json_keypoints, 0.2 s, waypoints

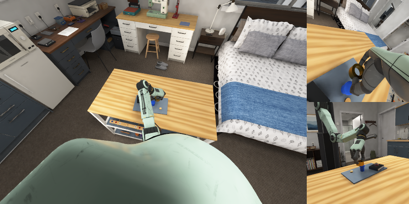R 584 307 88, 0 -1 -100, 75 -66 1, 28, tips 22 23 132, 22 89 132, 8 52 77, -13 50 69. Camera 102 56 884, 46 28 -84, 53 -85 1
{"arm": {"points": [584.9, 308.3, 208.0, 566.3, 322.9, 87.9, 602.5, 290.7, 88.2], "thumb": [21.5, 23.3, 132.0], "index": [22.1, 89.1, 131.7], "middle": [8.0, 52.5, 77.0], "ring": [-13.3, 50.1, 68.5]}}

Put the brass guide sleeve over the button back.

{"arm": {"points": [568.9, 355.9, 212.8, 555.4, 365.6, 92.7, 580.7, 343.1, 92.8], "thumb": [21.8, 31.2, 130.7], "index": [23.5, 80.7, 129.3], "middle": [8.0, 52.9, 76.4], "ring": [-13.3, 51.2, 67.9]}}
